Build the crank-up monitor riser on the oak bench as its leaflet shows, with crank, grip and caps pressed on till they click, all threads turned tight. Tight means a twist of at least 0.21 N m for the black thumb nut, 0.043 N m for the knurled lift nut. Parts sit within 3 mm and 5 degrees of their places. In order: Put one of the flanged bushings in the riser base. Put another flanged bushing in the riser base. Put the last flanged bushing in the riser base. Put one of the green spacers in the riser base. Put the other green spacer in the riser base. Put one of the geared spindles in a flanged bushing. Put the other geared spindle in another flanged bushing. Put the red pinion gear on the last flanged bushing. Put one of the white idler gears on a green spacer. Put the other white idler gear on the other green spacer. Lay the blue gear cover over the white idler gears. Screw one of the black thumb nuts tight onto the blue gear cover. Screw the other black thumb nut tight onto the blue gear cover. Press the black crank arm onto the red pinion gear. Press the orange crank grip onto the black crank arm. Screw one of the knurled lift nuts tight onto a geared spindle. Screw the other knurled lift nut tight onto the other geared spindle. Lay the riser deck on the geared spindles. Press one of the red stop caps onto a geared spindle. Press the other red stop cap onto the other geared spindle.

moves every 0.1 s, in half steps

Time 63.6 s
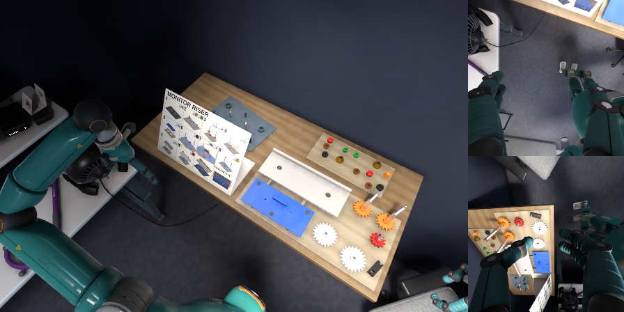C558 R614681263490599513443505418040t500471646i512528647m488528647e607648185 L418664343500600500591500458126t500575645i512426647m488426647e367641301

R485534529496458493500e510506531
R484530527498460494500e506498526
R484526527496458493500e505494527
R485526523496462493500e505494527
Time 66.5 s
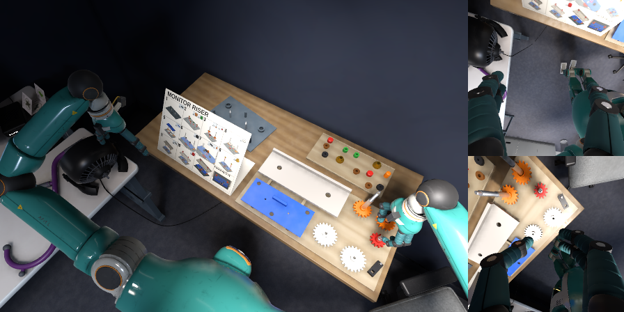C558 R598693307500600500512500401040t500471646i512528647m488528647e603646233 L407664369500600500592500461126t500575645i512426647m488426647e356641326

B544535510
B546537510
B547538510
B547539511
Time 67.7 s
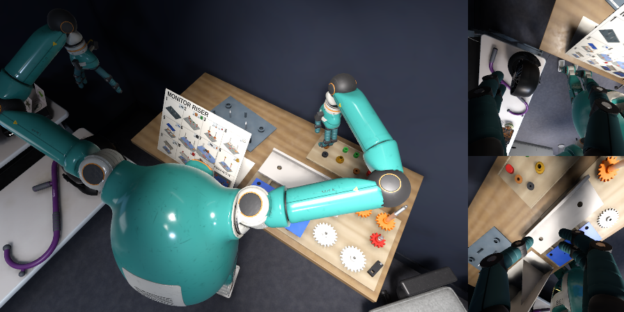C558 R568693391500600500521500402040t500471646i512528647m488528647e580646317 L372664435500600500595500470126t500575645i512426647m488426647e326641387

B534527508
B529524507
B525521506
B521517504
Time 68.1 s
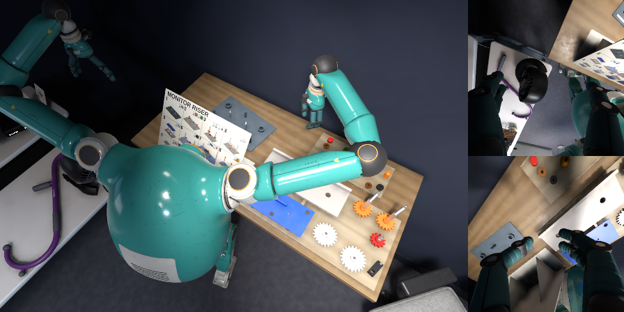C558 R560693409500600500523500403040t500471646i512528647m488528647e574646336 L363664449500600500596500472126t500575645i512426647m488426647e318641400

B517513503
B512509503
B507505502
hold
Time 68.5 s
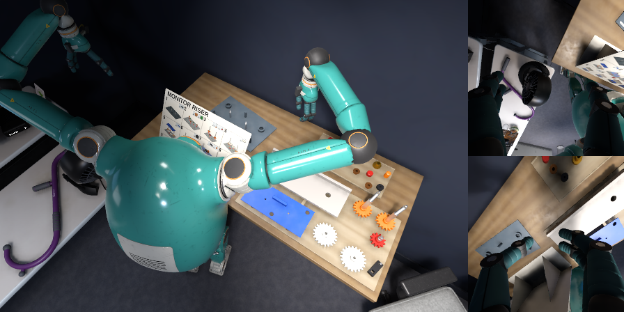C558 R557693417500600500524500403040t500471646i512528647m488528647e572646344 L360664455500600500596500473126t500575645i512426647m488426647e315641405

hold
hold
hold
hold
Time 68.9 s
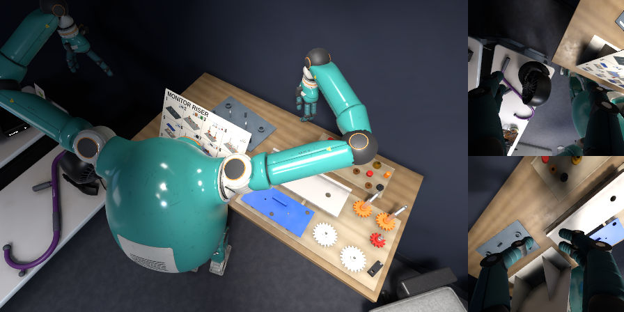C558 R557693416500600500524500403040t500471646i512528647m488528647e572646344 L360664454500600500596500473126t500575645i512426647m488426647e315641405

hold
hold
R518502487t500503500i500497500m500497500
R540504474500502500500t500505499i500497499m500497499
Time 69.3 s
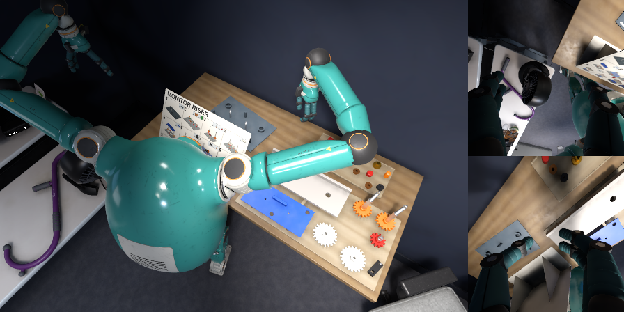C558 R558693416500600500524500403039t500471646i512528647m488528647e572646343 L360664455500600500596500473126t500575645i512426647m488426647e315641405

R560518459t500515495i500489497m500489497
R572534449499504498500t500504499i500497499m500497499
R581544444t500511497i500491498m500491498
R583548443497504499500t500494503i500502502m500502502
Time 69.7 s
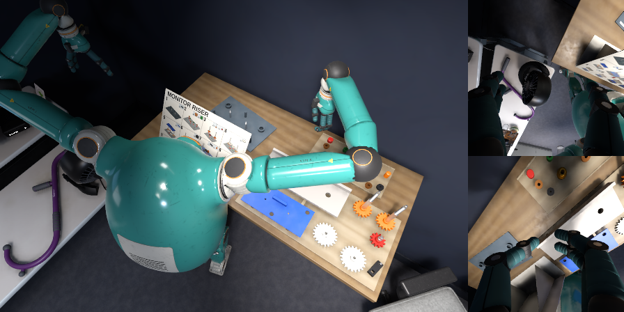C558 R571698407500600500522500402024t500481643i512521645m488521645e572649331 L360664455500600500596500473126t500575645i512426647m488426647e315641405

R583550443i500503502m500503502
R582552446499502498500
R582552446499504498500
R583554443t500499500
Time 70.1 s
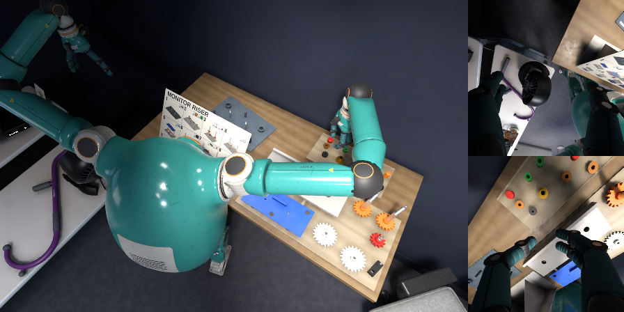C558 R591710393500600498519498402030t500476646i512523647m488523647e571651322 L360664455500600500596500473126t500575645i512426647m488426647e315641405

R581554444499504498500
R581558444
R580558447499504498500
R579560445
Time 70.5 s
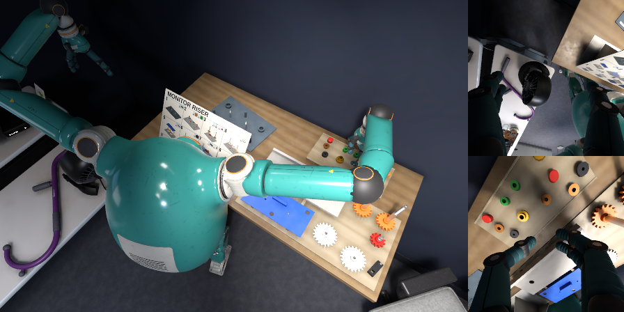C558 R608723381500600497517497401031t500476646i512523647m488523647e570652319 L360664455500600500596500473126t500575645i512426647m488426647e315641405

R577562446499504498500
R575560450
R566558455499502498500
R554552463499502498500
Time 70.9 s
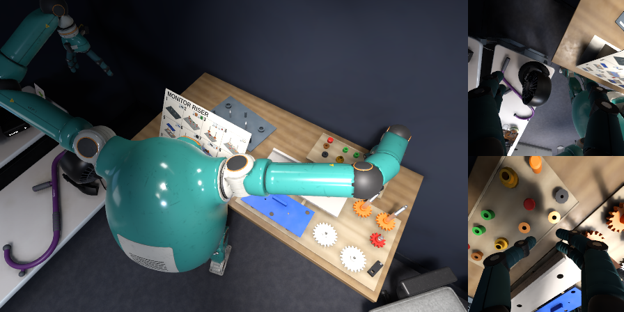C558 R624736370500600496515496401031t500475646i512523647m488523647e572653324 L360664455500600500596500473126t500575645i512426647m488426647e315641405

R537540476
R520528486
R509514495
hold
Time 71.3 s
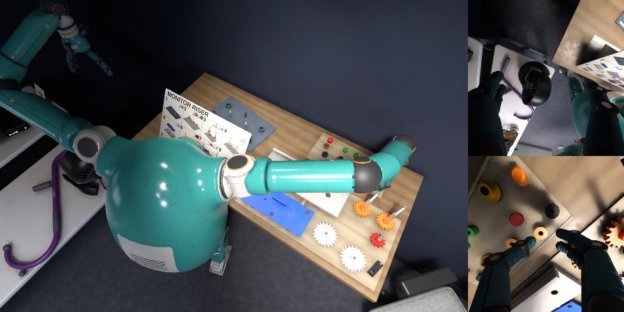C558 R629742367500600496515496401031t500475646i512523647m488523647e573655328 L360664455500600500596500473126t500575645i512426647m488426647e315641406

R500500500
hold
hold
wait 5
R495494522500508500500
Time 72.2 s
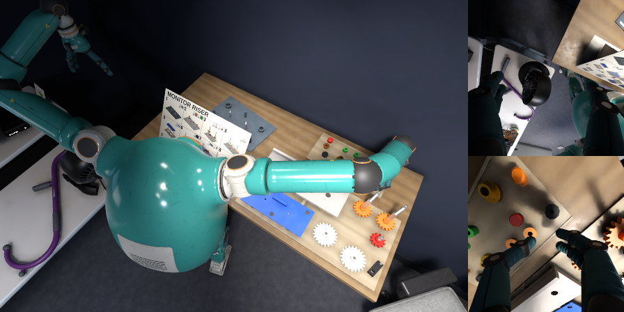C558 R629742367500600496514496401031t500475646i512523647m488523647e573655328 L360664455500600500596500473126t500575645i512426647m488426647e315641406

R490492541500514500500
R490500541500514500500
R493510527500510500500
R497510514
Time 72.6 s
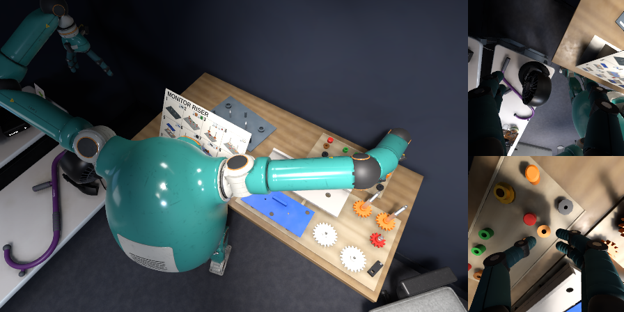C558 R628742373500600496506496400031t500475646i512523647m488523647e574656331 L360664455500600500596500473126t500575645i512426647m488426647e315641406

hold
hold
hold
hold
R502520499
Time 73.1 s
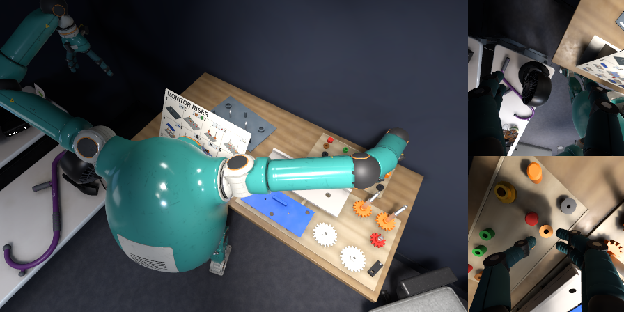C558 R627743375500600496505496400031t500475646i512523647m488523647e574656332 L360664455500600500596500473126t500575645i512426647m488426647e315641405

R502538499
R502540499
R500530500
R500520500
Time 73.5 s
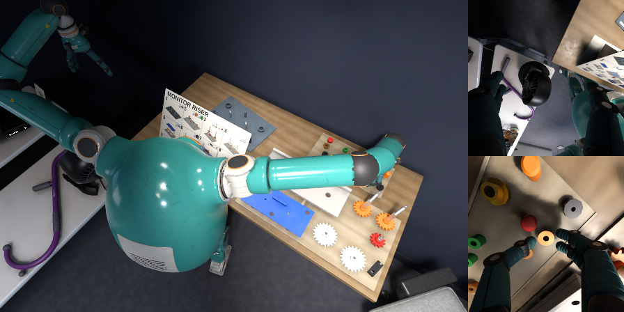C558 R628750374500600496505496400031t500475646i512523647m488523647e575658335 L360664455500600500596500473126t500575645i512426647m488426647e315641406

R500512500
R500506500
hold
hold
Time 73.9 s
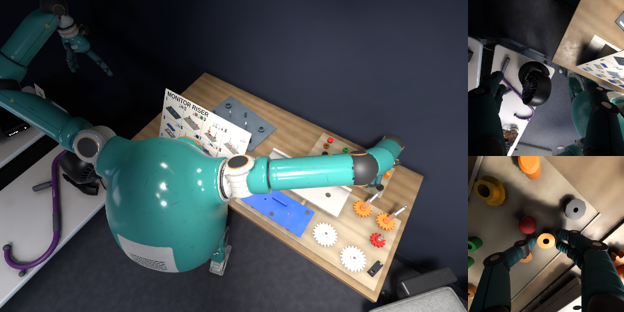C558 R628752374500600496505496400031t500475646i512523647m488523647e575659335 L360664455500600500596500473126t500575645i512426647m488426647e315641405

Rt500505500i500495500m500495500
Ri500494500m500494500
Rt500505500
Rt500502499i500498499m500498499
Rt500505498i500496498m500497498
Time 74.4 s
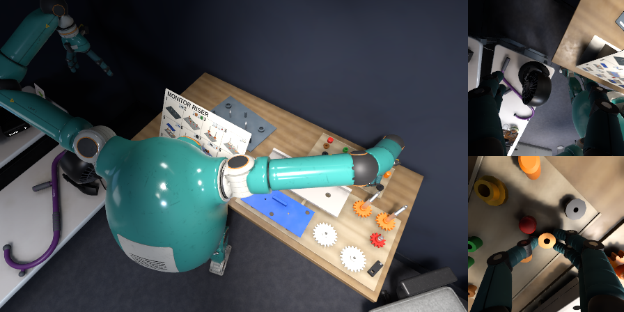C558 R628752374500600496505496400022t500480646i512519647m488518647e575659335 L360664455500600500596500473126t500575645i512426647m488426647e315641405

Rt500508497i500494498m500495498
Rt500509497i500493498m500494498
Rm500495499
Rt500507498
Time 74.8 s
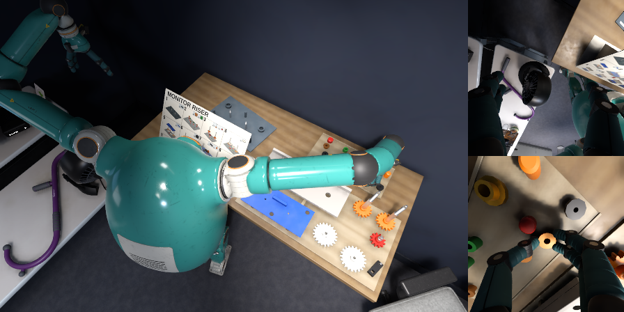C558 R628752374500600496505496400019t500482645i512519646m488517646e575659335 L360664455500600500596500473126t500575645i512426647m488426647e315641405

hold
hold
R500486500
R497472502
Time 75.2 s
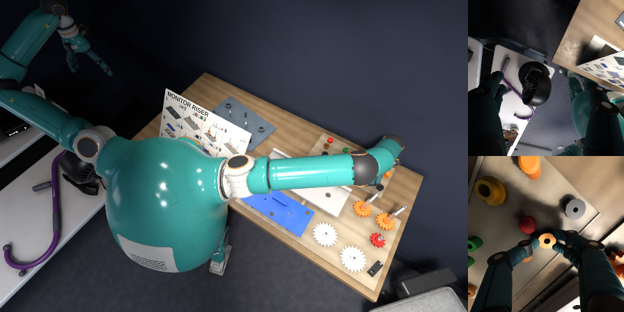C558 R628751374500600496505496400019t500482645i512518646m488517646e575659335 L360664455500600500596500473126t500575645i512426647m488426647e315641406

R479462515500496500500
R459458532499490498500
R436462548499482498500
R419468560499478498500
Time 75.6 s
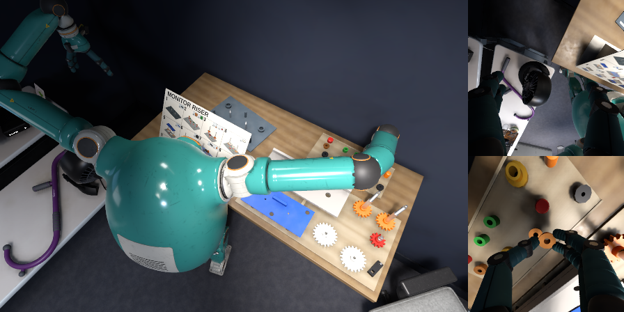C558 R619743381502600496512496401019t500482645i512518646m488517646e574655330 L360664455500600500596500473126t500575645i512426647m488426647e315641406

R413476564499478498500
R411482565499478498500
R412486567499478498500
R412488567499476498500
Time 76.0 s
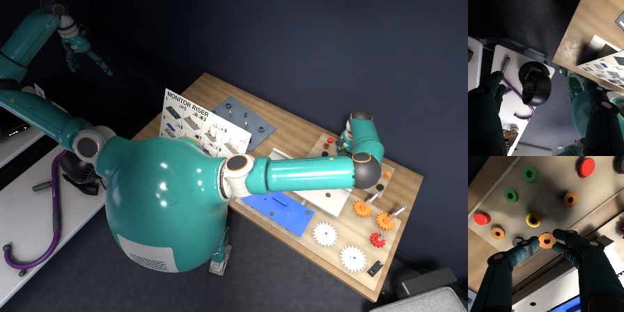C558 R603739393504600496527495404019t500482645i512518646m488517646e573654331 L360664455500600500596500473126t500575645i512426647m488426647e315641406

R411488565499476498500
R409490566499478498500
R410492568499478498500e500496554
R409494566497476499500
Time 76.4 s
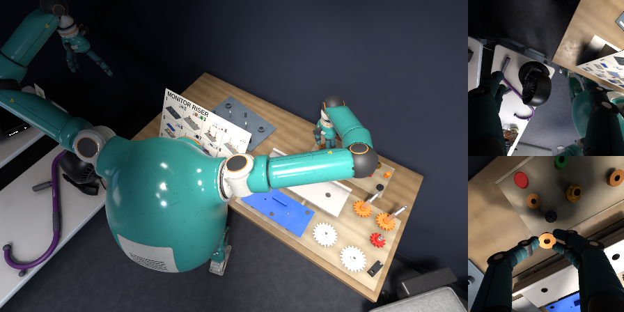C558 R582736409508600496544493411019t500482645i512518646m488517646e574654340 L360664455500600500596500473126t500575645i512426647m488426647e315641406

R410492568497476499500
R411496565497478499500
R409496566499478498500
R409496566499476498500
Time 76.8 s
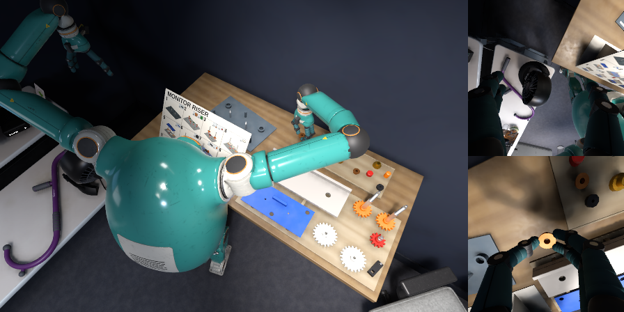C558 R563735424510599496559491420019t500482645i512518646m488517646e573655356 L360664455500600500596500473126t500575645i512426647m488426647e315641405

R411498565498476497500e476500589
R410498568498476497500e468498594
R410498568496476498500e462500593
R411498565497478499500
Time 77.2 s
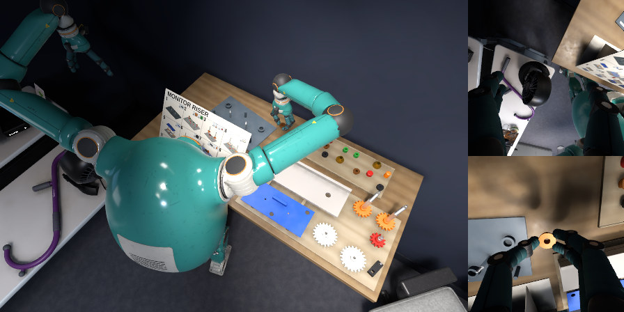C558 R543734438513599495572487432019t500482645i512518646m488517646e567655376 L360664455500600500596500473126t500575645i512426647m488426647e315641405

R411500565499478498500
R412500567498476497500
R410502568496476498500
R410502568496478498500
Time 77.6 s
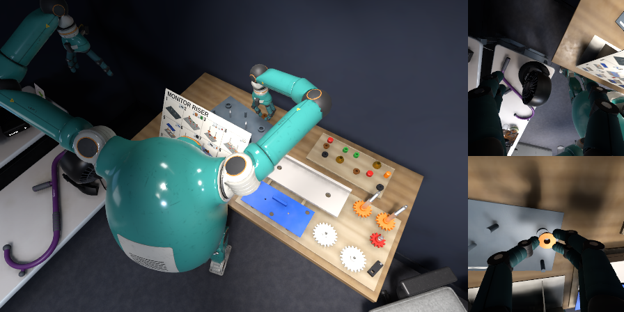C558 R524734453516599495582484445019t500482645i512518646m488517646e555657395 L360664455500600500596500473126t500575645i512426647m488426647e315641406

R411502565496478498500
R411502565498476497500e415510572
R412506567498476497500e406512568
R410506568496476498500
